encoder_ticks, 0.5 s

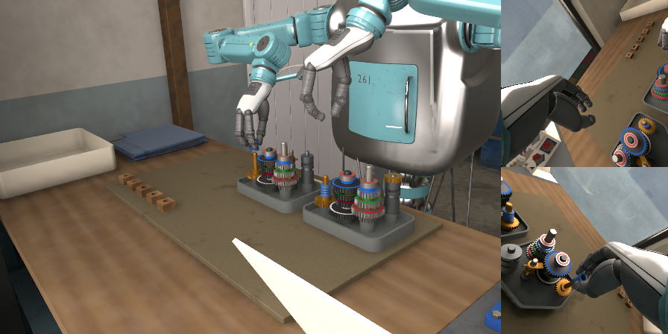R joints 89 46 -88 133 45 -81 77, 445 -122 933, 0 0 -100, 98 21 0, 12, tips 15 33 124, 24 59 125, 6 60 125. L joints 101 49 -76 120 70 -79 52, 497 150 1054, 0 0 -100, -94 34 0, 16, tips 15 -31 124, 24 -62 125, 6 -62 125. Torso joints 270. Base. Camera 1048 652 1227, -57 -75 -34, -78 62 -6
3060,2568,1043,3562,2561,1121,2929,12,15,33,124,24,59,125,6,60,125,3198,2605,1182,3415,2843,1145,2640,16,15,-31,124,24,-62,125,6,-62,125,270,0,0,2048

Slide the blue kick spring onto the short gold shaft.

3035,2588,1039,3568,2527,1154,2936,0,16,44,121,23,53,123,6,54,122,3198,2605,1182,3415,2843,1145,2640,16,15,-31,124,24,-62,125,6,-62,125,270,0,0,2048
